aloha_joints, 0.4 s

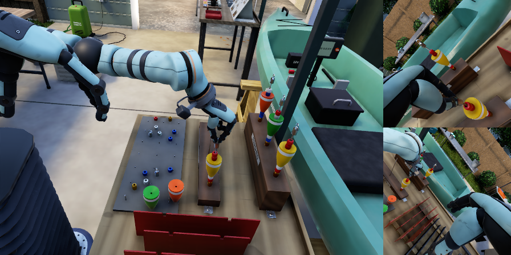R joints 146 91 -99 123 -108 96 -149, 406 -229 446, 0 0 -100, 100 0 0, 81, tips 13 -10 103, 18 89 104, 3 90 105. L joints 88 8 -40 44 59 -88 65, 676 -34 209, 0 0 -100, -100 10 0, 0, tips 12 -32 104, 14 -42 105, 5 -38 54. Torso joints 240. Base. Camera 515 -477 616, 15 76 -63, 99 -14 7
[1.531, 0.141, -0.697, 0.762, 1.025, -1.533, 1.128, 0.00, 0.012, -0.032, 0.104, 0.014, -0.042, 0.105, 0.005, -0.038, 0.054, 2.540, 1.587, -1.723, 2.142, -1.884, 1.673, -2.598, 1.00, 0.013, -0.010, 0.103, 0.018, 0.089, 0.104, 0.003, 0.090, 0.105, 0.240, 0.000, 0.000, 0.000]

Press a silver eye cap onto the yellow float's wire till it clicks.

[1.527, 0.151, -0.688, 0.804, 1.035, -1.578, 1.155, 0.00, 0.013, -0.040, 0.102, 0.016, -0.035, 0.102, 0.005, -0.038, 0.054, 2.549, 1.592, -1.720, 2.149, -1.884, 1.683, -2.598, 1.00, 0.013, -0.010, 0.103, 0.018, 0.089, 0.104, 0.003, 0.090, 0.105, 0.240, 0.000, 0.000, 0.000]
